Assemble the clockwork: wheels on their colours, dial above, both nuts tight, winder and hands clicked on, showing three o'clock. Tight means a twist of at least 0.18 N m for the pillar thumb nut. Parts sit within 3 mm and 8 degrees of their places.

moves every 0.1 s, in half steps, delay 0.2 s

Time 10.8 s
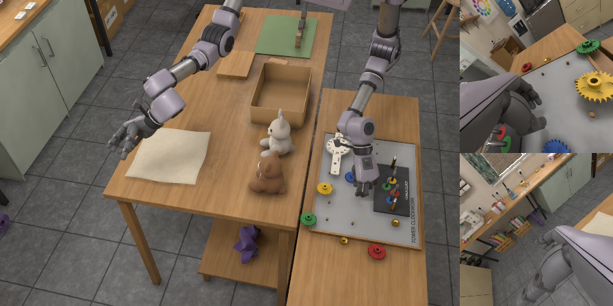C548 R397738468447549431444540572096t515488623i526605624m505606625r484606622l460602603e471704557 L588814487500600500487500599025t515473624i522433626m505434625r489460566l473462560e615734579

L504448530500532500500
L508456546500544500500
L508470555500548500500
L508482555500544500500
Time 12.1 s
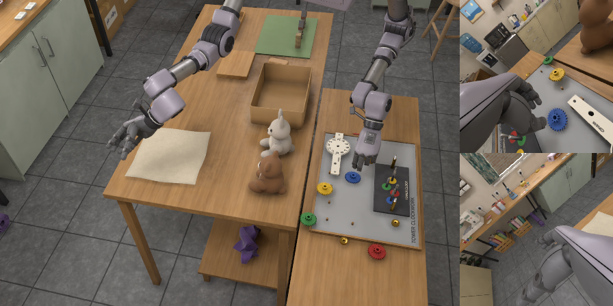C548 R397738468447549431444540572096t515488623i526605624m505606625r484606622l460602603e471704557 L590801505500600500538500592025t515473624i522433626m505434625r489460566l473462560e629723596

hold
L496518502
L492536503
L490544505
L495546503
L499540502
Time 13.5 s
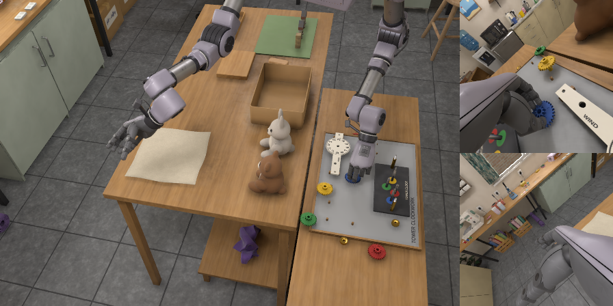C548 R397738468447549431444540572096t515488623i526605624m505606625r484606622l460602603e471704557 L588817506500600500538500592025t515473624i522433626m505434625r489460566l473462560e624727592

L500500500
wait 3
L500500500502500501500
L500502500
L500506500
L500510500
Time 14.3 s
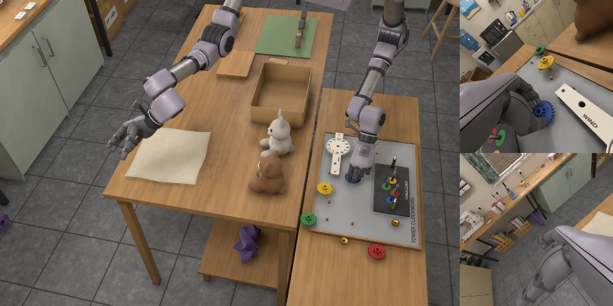C548 R397738468447549431444540572096t515488623i526605624m505606625r484606622l460602603e471704557 L588818506500600500538500592025t515473624i522433626m505434625r489460566l473462560e624727592

L500508500
L502500501
Li500498500
hold
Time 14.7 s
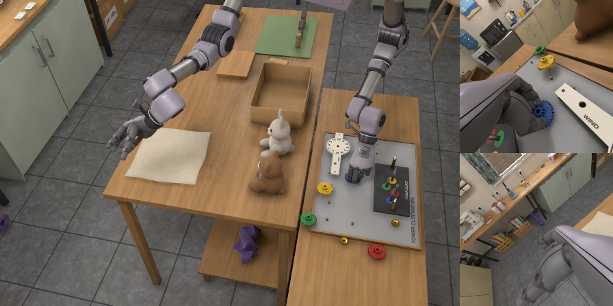C548 R397738468447549431444540572096t515488623i526605624m505606625r484606622l460602603e471704557 L588818506500600500538500592024t515473624i522435625m505434625r489460566l473462560e624728591

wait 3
Lt500498500i500502500m500502500
Lt500495500i499506500m500505500
Lt500492500i500504500
Lt500496500i500505500m500505500
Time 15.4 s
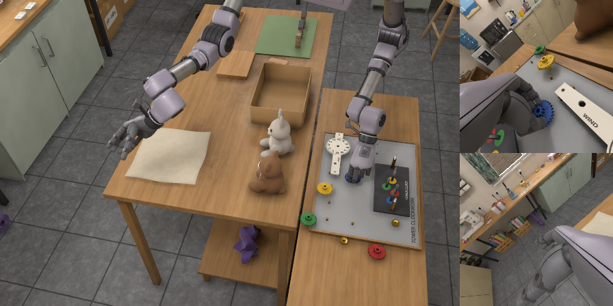C548 R397738468447549431444540572096t515488623i526605624m505606625r484606622l460602603e471704557 L588818506500600500538500592023t515472624i522434625m505435625r489460566l473462560e624727591

Lt500497500i500505500m500505500
Lt500502500i500503500
Lt500494498i500502499m500502499r500500499
Lt501485495i500505497m500504497r500500497l500500498
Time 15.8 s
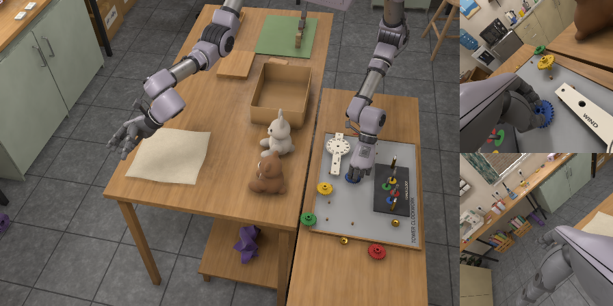C548 R397738468447549431444540572096t515488623i526605624m505606625r484606622l460602603e471704557 L588818506500600500538500592014t515468624i522439626m505440625r489460566l473462560e624727591

Lt502479493i499508497m500506496
Lt502482494r500500497l500500497
L500500500i499510497m500507497r500500497
Lm500508497l500500498
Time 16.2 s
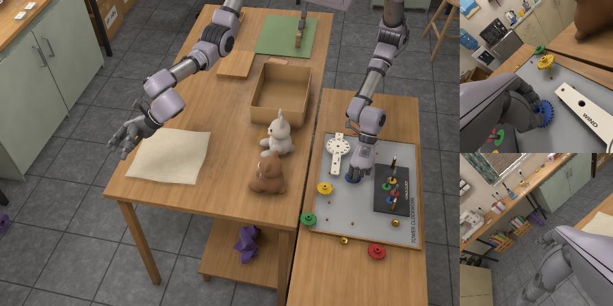C548 R397738468447549431444540572096t515488623i526605624m505606625r484606622l460602603e471704557 L588818506500600500538500592010t515465623i522439625m505441624r489460564l473462558e624727591

L500502500r500500497l500500498
hold
Lr500499497l500499498
hold
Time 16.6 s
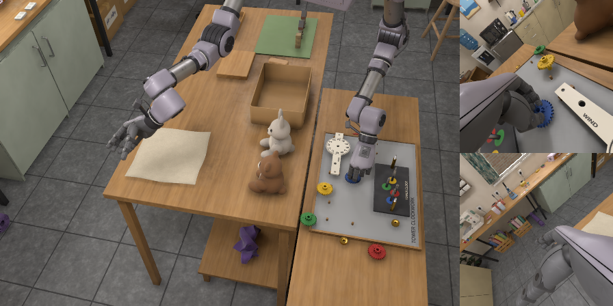C548 R397738468447549431444540572096t515488623i526605624m505606625r484606622l460602603e471704557 L588818506500600500538500592010t515465623i522439625m505441625r489460560l473462555e624727591

Lr500499498l500499498
L500496500
L500484500
L501468498500496500500r500498499l500499499
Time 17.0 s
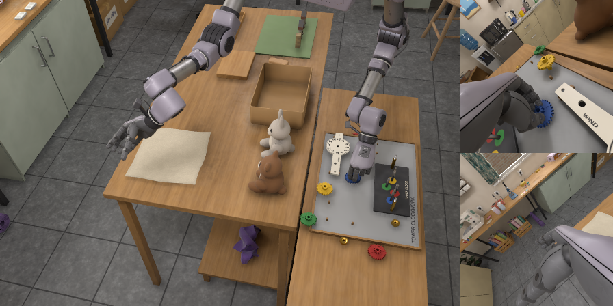C548 R397738468447549431444540572096t515488623i526605624m505606625r484606622l460602603e471704557 L588818506500600500538500592010t515465623i522439625m505441625r488459557l473461553e624727591

L505456497500486500500
L511446491500478500500
L519446482498470499500
L524450473497464500500
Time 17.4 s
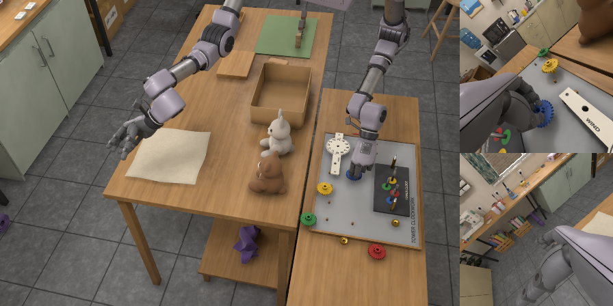C548 R397738468447549431444540572096t515488623i526605624m505606625r484606622l460602603e471704557 L589812505499600500534500594010t515465623i522439625m505441625r488457556l472460552e625726594

L528460471499464502500
L530466468500464500500
L532470467500464500500
L532474467498462499500
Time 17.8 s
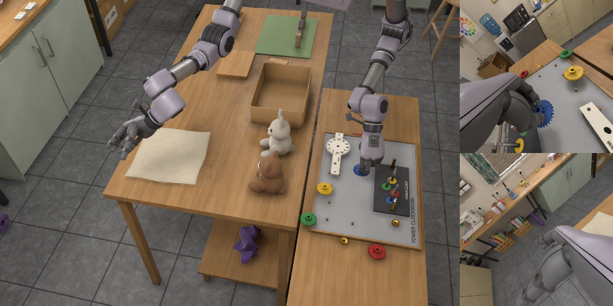C548 R397738468447549431444540572096t515488623i526605624m505606625r484606622l460602603e471704557 L594802501499600499510501600010t515465623i522439625m505441625r488457556l472460552e628725594

L532480469498462499500
L532482467499462502500
L533484462499464502500
L536486462500464500500
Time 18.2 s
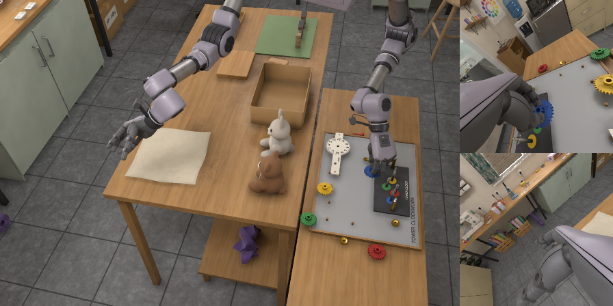C548 R397738468447549431444540572096t515488623i526605624m505606625r484606622l460602603e471704557 L601796494499600499482501598010t515465623i522439625m505441625r488457556l472460552e630726590

L537490460498464499500
L540494460498464499500
L537500463500468500500
L530506468500474500500
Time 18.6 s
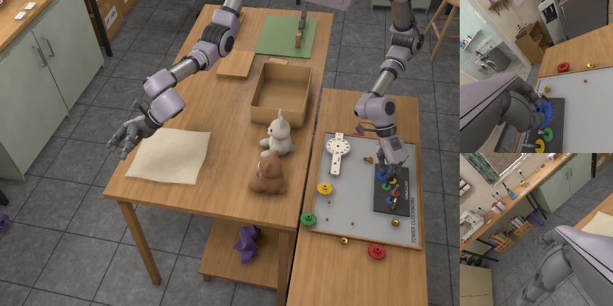C548 R397738468447549431444540572096t515488623i526605624m505606625r484606622l460602603e471704557 L609793485499600498455502589010t515465623i522439625m505441625r488457556l472460552e634728581

L521514476500480500500
L513520485500486500500
L507520495
L501514498
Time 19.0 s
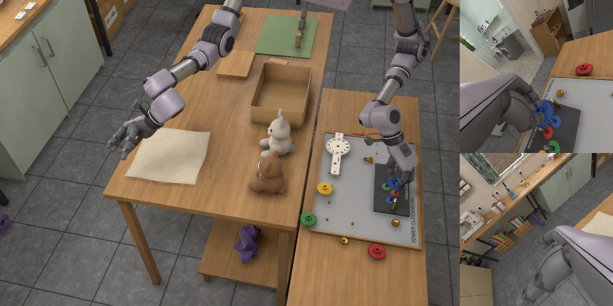C548 R397738468447549431444540572096t515488623i526605624m505606625r484606622l460602603e471704557 L616795478498600497437501578010t515465623i522439625m505441625r488457556l472460552e635729571

L499506502
hold
hold
hold
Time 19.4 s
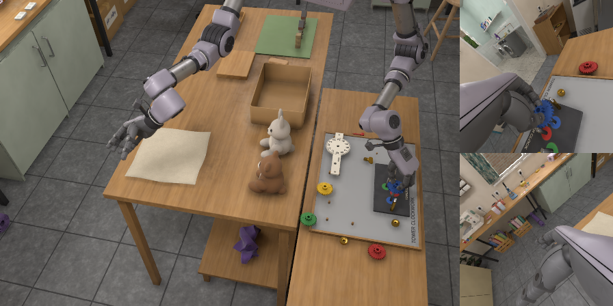C548 R397738468447549431444540572096t515488623i526605624m505606625r484606622l460602603e471704557 L616797478499600497436501577010t515465623i522439625m505441625r488457556l472460552e635730571

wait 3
L500502500
L500508500501500498500
L500510500
L500512500
L500512500
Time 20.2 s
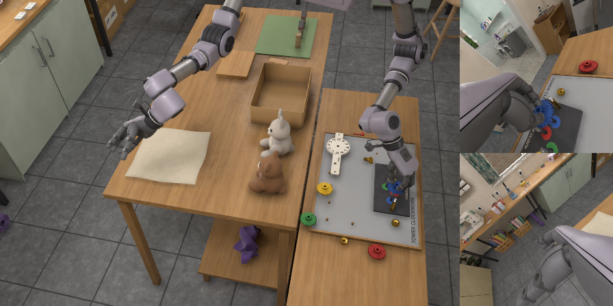C548 R397738468447549431444540572096t515488623i526605624m505606625r484606622l460602603e471704557 L616799478499600498436501577010t515465623i522439625m505441625r488457556l472460552e634730571

L500510500
L500510500
L500510500
L500512500
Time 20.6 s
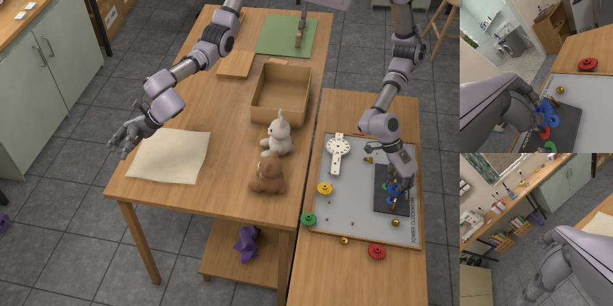C548 R397738468447549431444540572096t515488623i526605624m505606625r484606622l460602603e471704557 L616801478499600498436501577010t515465623i522439625m505441625r488457556l472460552e633731571

L500510500
L500506500
L500502500
hold
